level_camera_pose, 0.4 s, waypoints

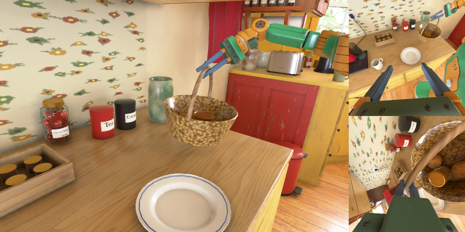R 94 122 717, -79 58 -20, 61 79 -7, 14. L 170 -10 151, -40 67 62, 83 -3 56, 80. Camera 1203, 1 36 93, 100 -4 0
R523531429421558480561579493014 L543497288460567562583497556080

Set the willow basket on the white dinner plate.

R515526389429558460560579508000
